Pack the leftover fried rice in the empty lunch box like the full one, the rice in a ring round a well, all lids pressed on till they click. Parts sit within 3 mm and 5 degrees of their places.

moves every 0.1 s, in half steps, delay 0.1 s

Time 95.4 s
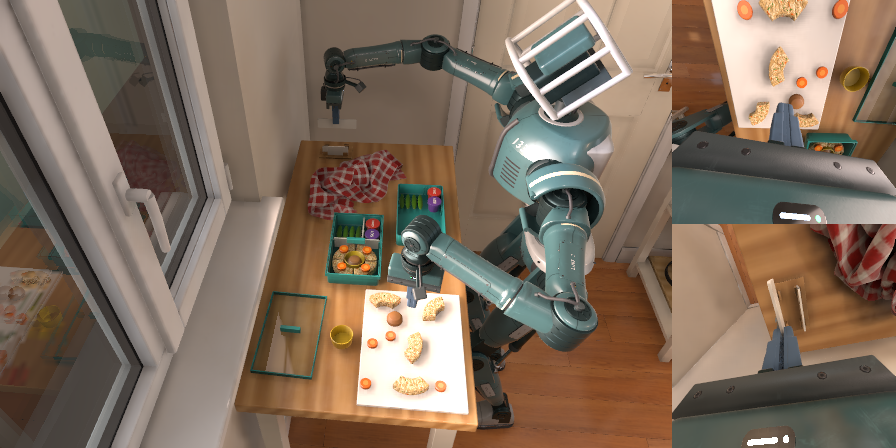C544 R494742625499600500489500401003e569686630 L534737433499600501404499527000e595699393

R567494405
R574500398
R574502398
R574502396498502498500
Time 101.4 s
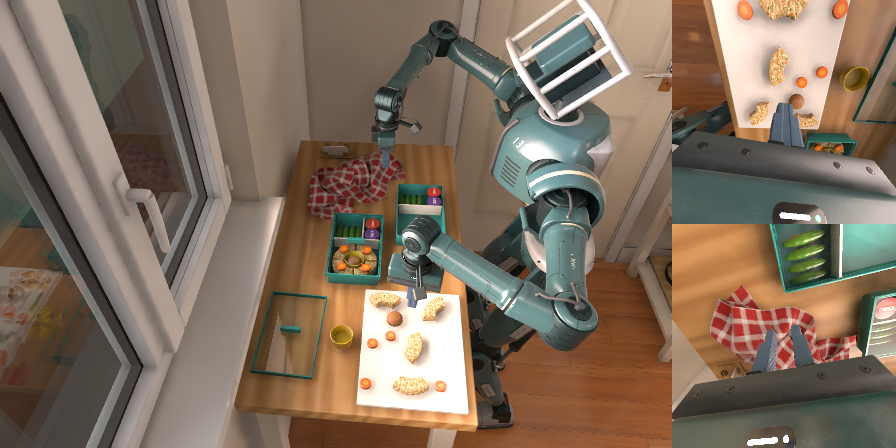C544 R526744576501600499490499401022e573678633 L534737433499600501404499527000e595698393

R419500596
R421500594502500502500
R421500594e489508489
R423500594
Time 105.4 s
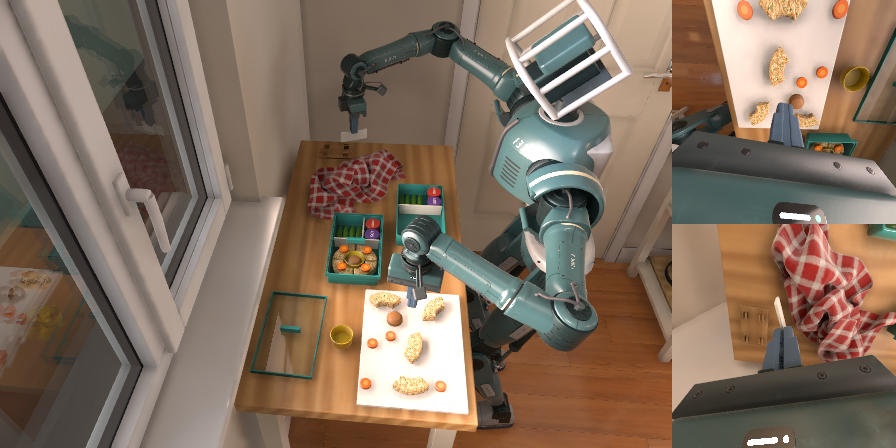C544 R512737599499600500536500407003e577678636 L534737433499600501404499527000e595698393

R594502410500436498500
R592502410498438498500
R592500412498438498500
R594500410500436498500
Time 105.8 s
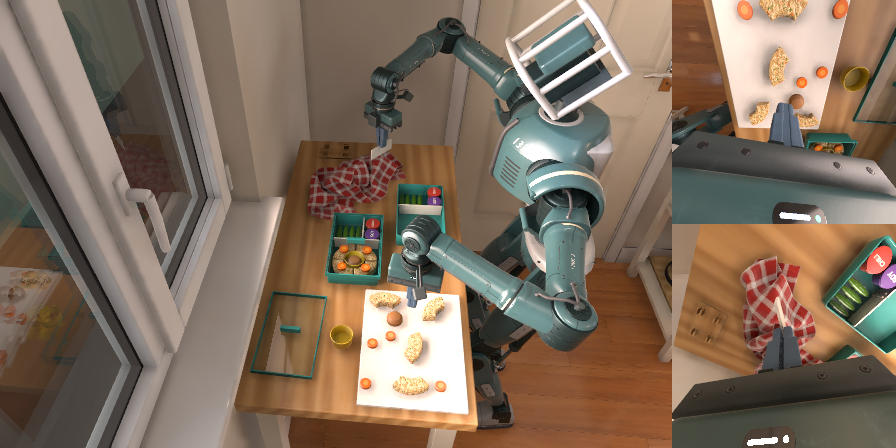C544 R533737579499600500575500434003e579677638 L534737433499600501404499527000e595698393

R592500410500438498500e483482478
R592502410498438496500e476480469
R585506417498444496500
R574514427498450498500
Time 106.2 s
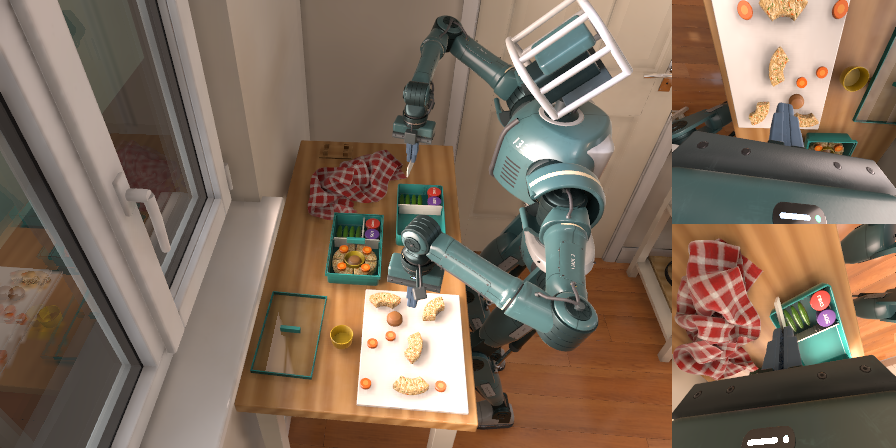C544 R553737561500600500596500474003e574674631 L534737433499600501404499527000e595698393

R551538452500466498500
R522558479500486500500
R505560495498496500500
R502550500
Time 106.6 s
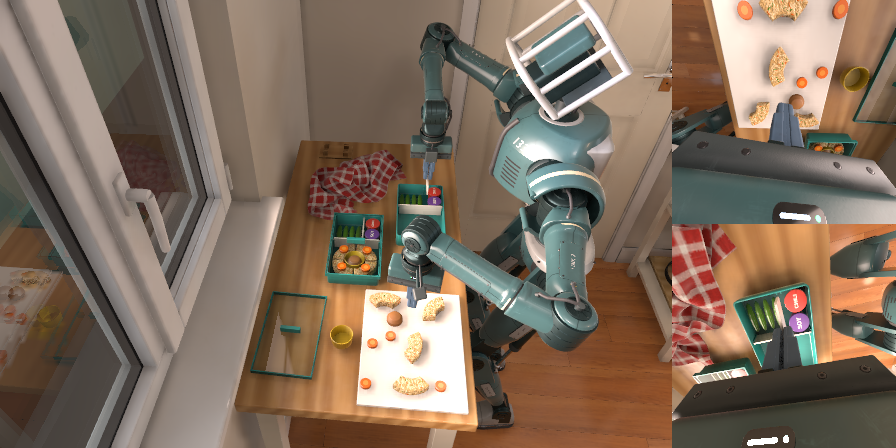C544 R559748554500600500599500490003e568678627 L534737433499600501404499527000e595698393

R500528500
hold
hold
hold
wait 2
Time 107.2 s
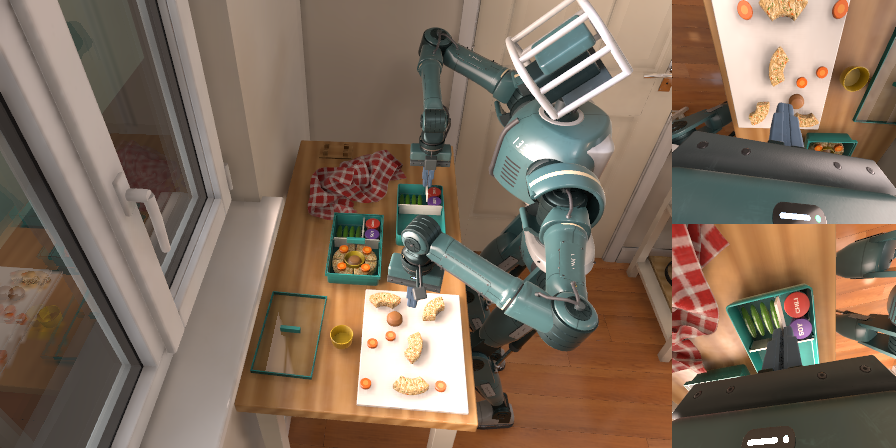C544 R559751554500600500599500489003e567680627 L534737433499600501404499527000e595698393

hold
R500502498496500502500
R500504496493500505500
R500508498493500505500
R500510502
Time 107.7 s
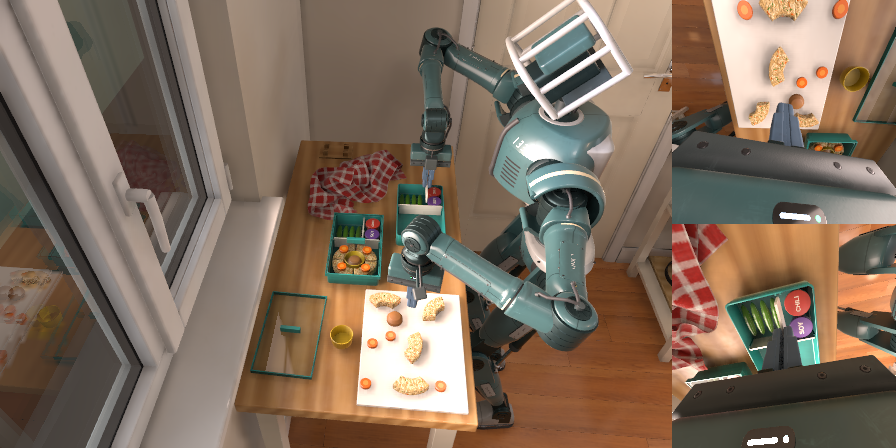C544 R559752554498600496599502489003e568681628 L534737433499600501404499527000e595698393

R500508504
R500504504
R500506502504500500500
R500510498508502499500
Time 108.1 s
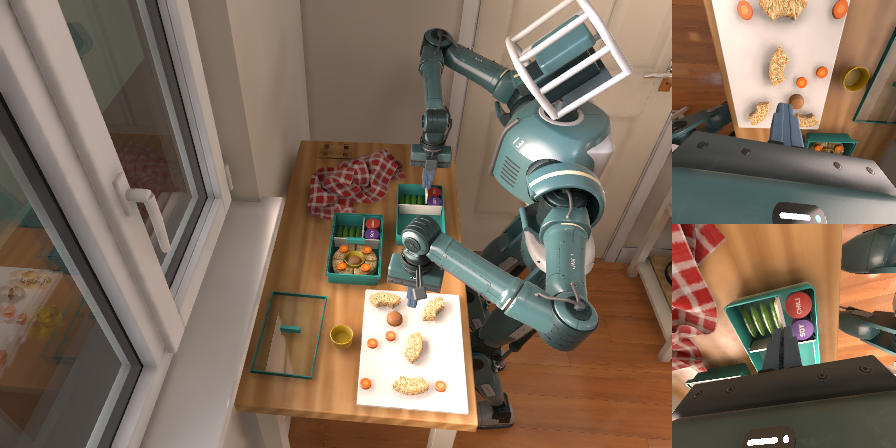C544 R559753555497600495599502489003e569682629 L534737433499600501404499527000e595698393

R500514496508500499500e485494478
R502520498
R502526500502500500500
R502530500
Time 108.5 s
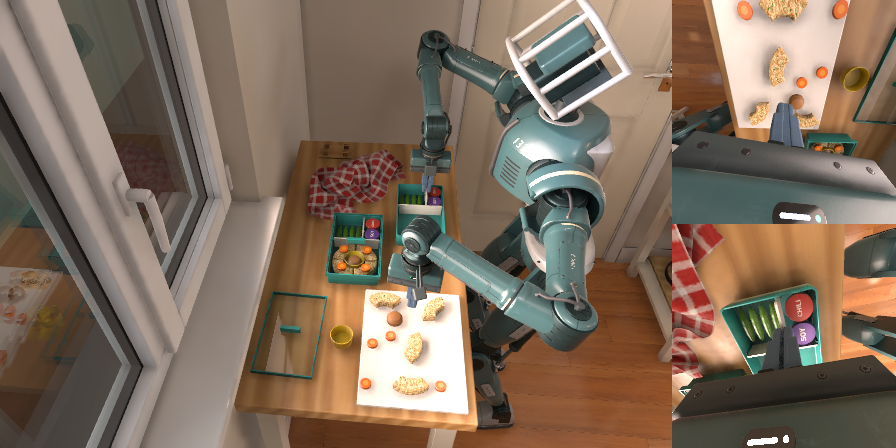C544 R559757554498600500599502489003e566681626 L534737433499600501404499527000e595698393

R498524500
R498514500
R500506500
hold
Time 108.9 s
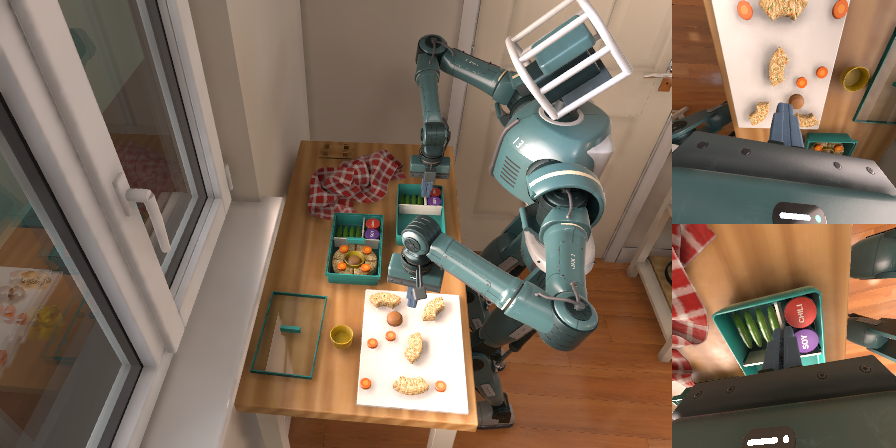C544 R559762554498600500599502489003e565684625 L534737433499600501404499527000e595698393

hold
hold
R500500500500500500510 L501514494500500500540
R500498500 L505532487500500500540
R500492500 L508550479500500500540
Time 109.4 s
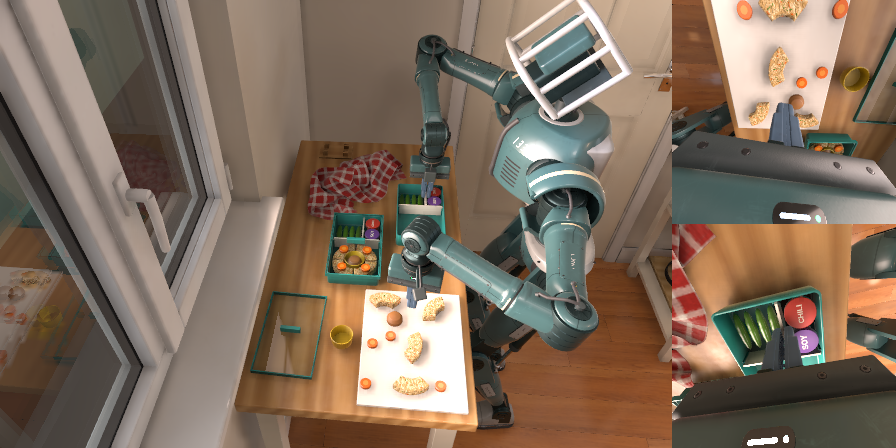C544 R559762554498600500599502489009e565684625 L534739432499600501404499527002e596698393

R500482500 L509562475500500500535
R500470504 L509566473
R499462512 L509564475
R497460543 L506548481
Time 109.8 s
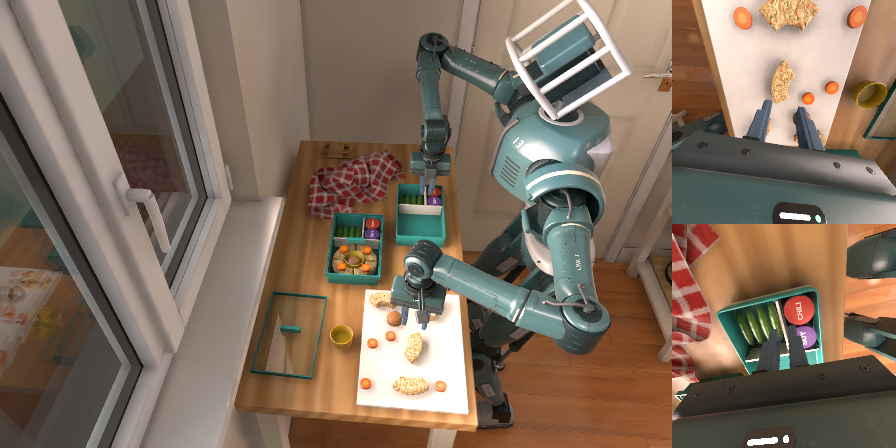C544 R559758554498600500599502489013e566682626 L536751427499600501404499527038e602699392

R495464577 L505532487
R494468603e589498588 L501516494500500500500
R495472613500500498500e601506585
R496474615e606520578 L500500500
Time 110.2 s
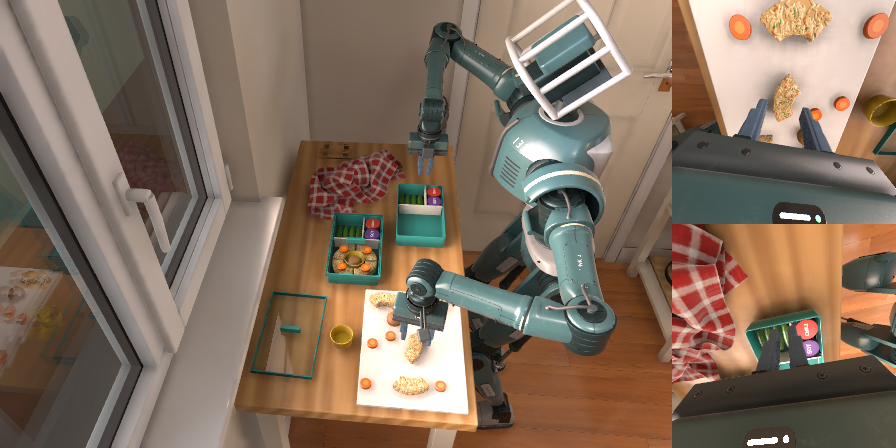C544 R558749572498600500599502489013e585681644 L537759423499600501404499527046e604699392

R494476620e609528568
R494476620e603528550
R496476619502500498500e595528537
R496474617e584528526
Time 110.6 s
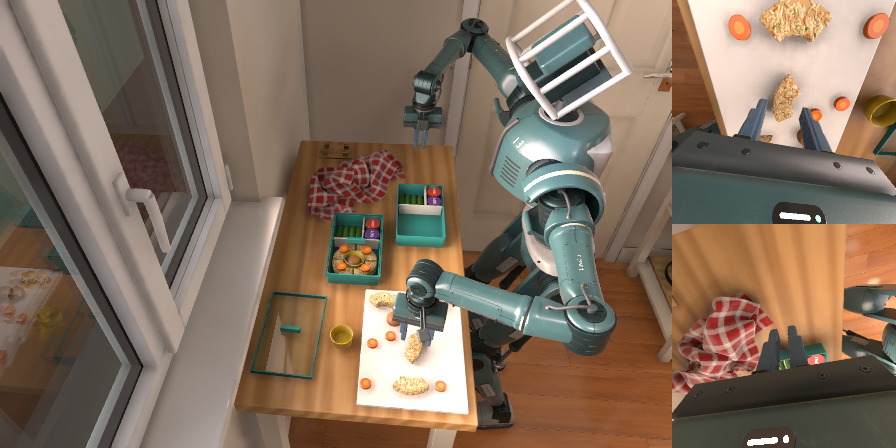C544 R558743598499600499599501489013e609687656 L537759423499600501404499527046e604699392

R494474616
R493476612
R495480605502502498500
R497484579
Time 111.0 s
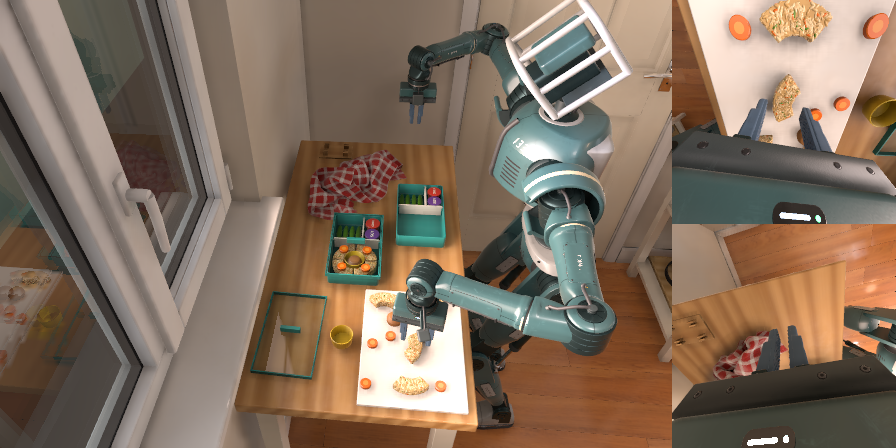C544 R557738623499600499599501489013e622693659 L537759423499600501404499527046e604699392

R498490553
R497494525
hold
hold
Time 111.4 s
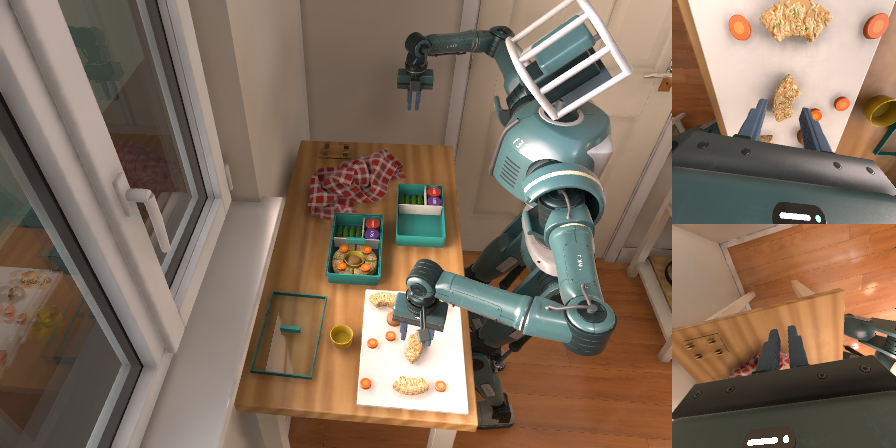C544 R556736632500600499599500489013e624694659 L537759423499600501404499527046e604699392

hold
hold
hold
hold
L502520500500500498497
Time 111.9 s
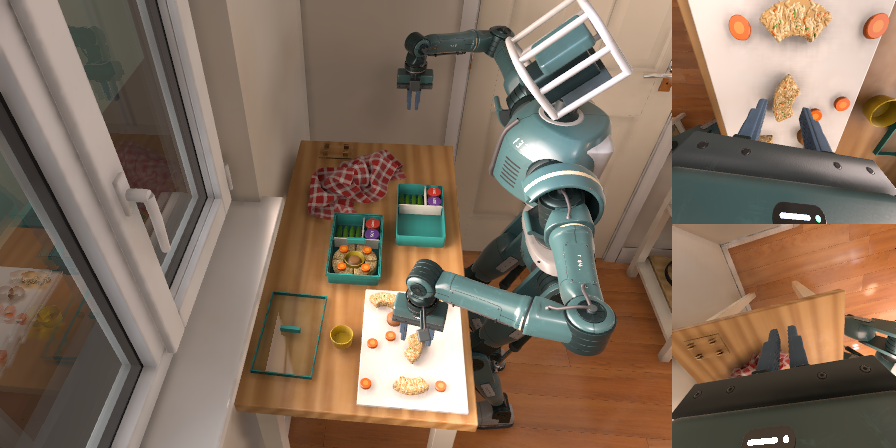C544 R556736632500600500599500489013e624694659 L537759423499600501404499527046e604699392

L504538500498498498500
L502538500498498500497
L500530500500500500500
L500516500500500500497
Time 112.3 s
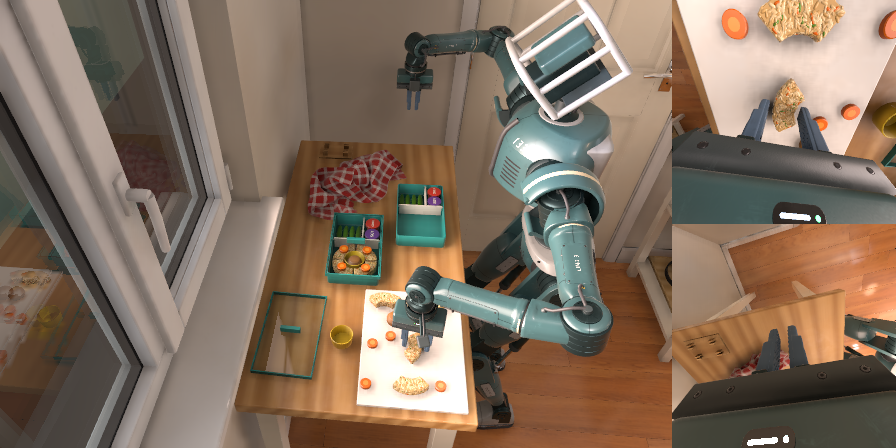C544 R556736632500600500599500489013e624694659 L537767423500600500404500527041e603700392

L500504500
L500500500500500500497
hold
L500500500500500500497
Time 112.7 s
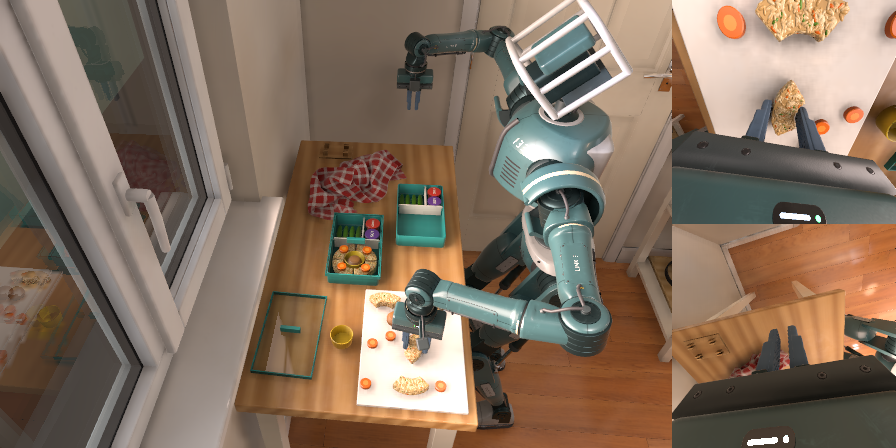C544 R556736632500600500599500489013e624694659 L537767423500600500404500527035e603700392

hold
L500500500500500500497
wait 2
L500496500
L500476500
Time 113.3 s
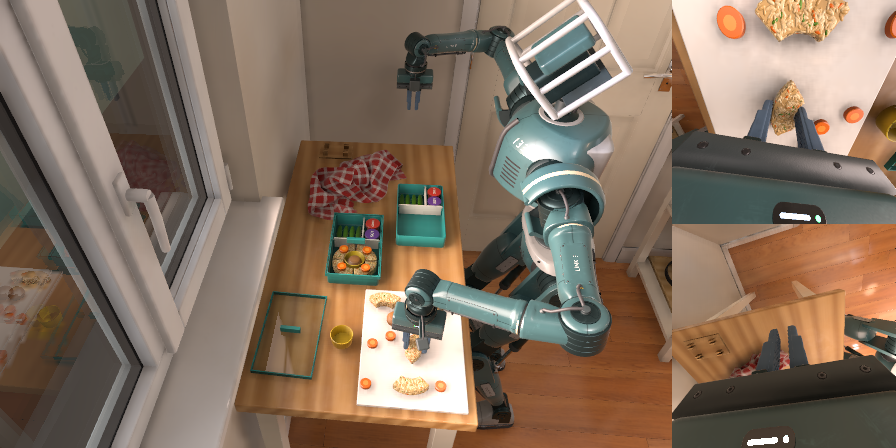C544 R556736632500600500599500489013e624694659 L537767423500600500404500527032e603700392

L500454502
L503436510500502500500
L507432523500506500500
L515452559500512500500
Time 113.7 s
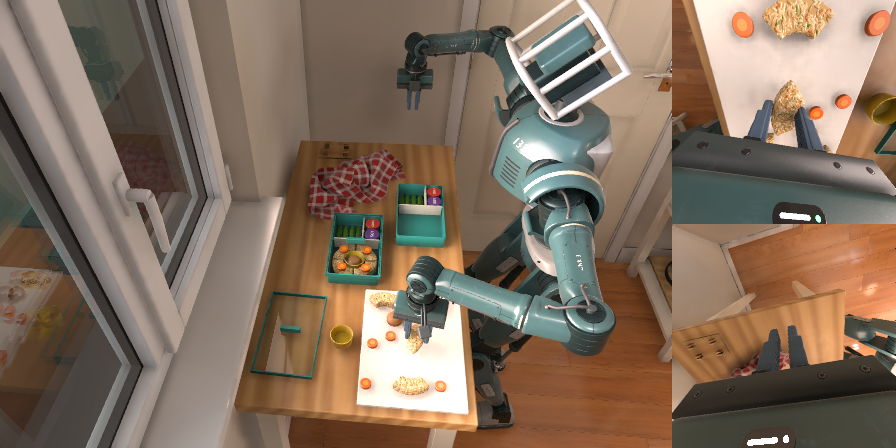C544 R556736632500600500599500489013e624694659 L538756425500600500404500528032e603699392

L521478594498518500500
Re500500498 L526494614498520500500e443504513
L526498620500522500500e428502519
L528500619500522500500
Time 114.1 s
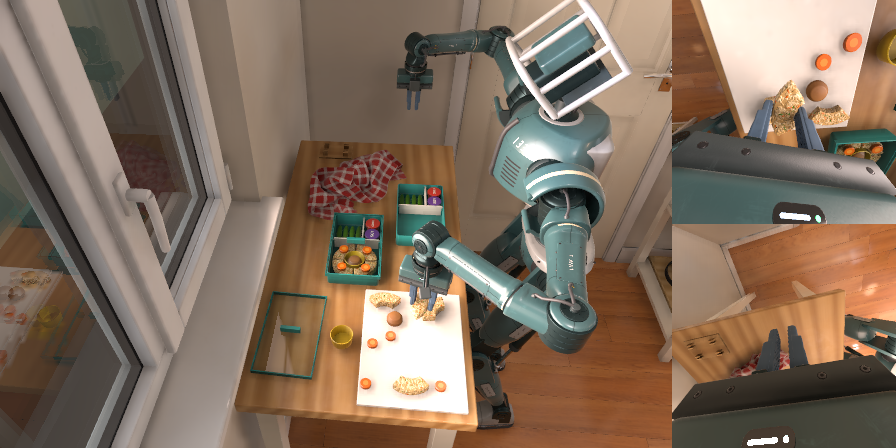C544 R556736632500600500599500489013e624694659 L542752446499600499409500540032e596700393

L529502621500522498500
L529500623502522500500
L526500620502522500500
L529500621500522500500e391504584
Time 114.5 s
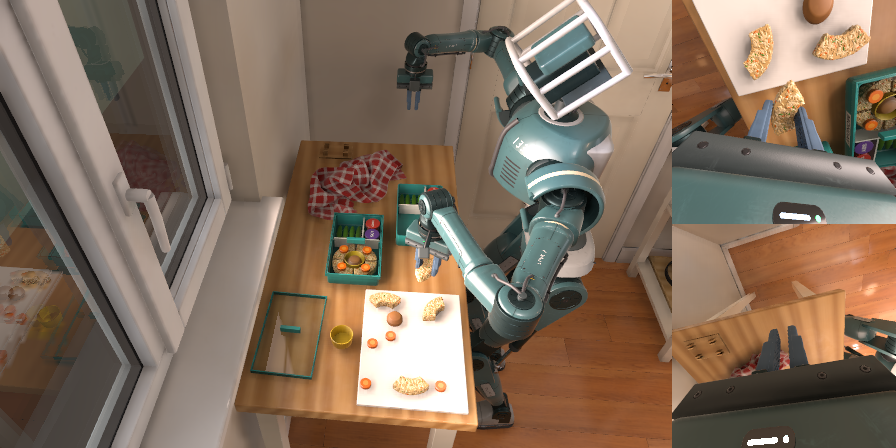C544 R556736632500600500599500489013e624694659 L549752477500600500418500557032e569702406

L526500620500522500500
L527500622502524500500
L526502620502522500500
L525506610502520500500
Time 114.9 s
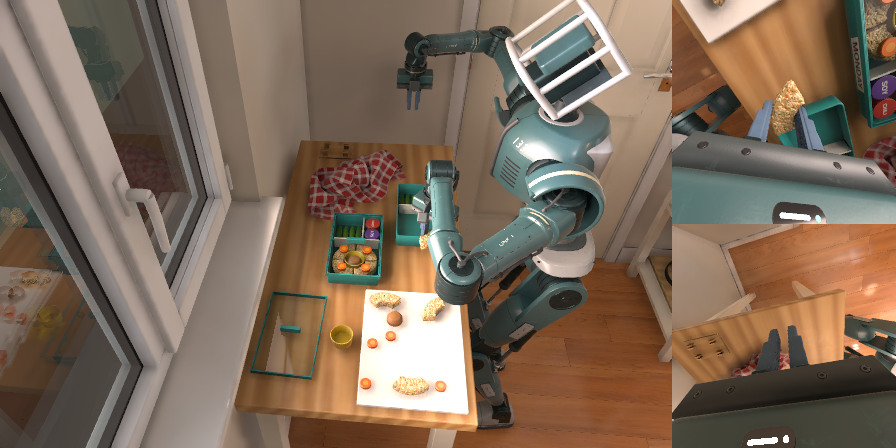C544 R556736632500600500599500489013e624694659 L555752504500600499429500570032e548703431

L521512592502516500500
L513524557502510500500
L505530524
L500520504500502500500
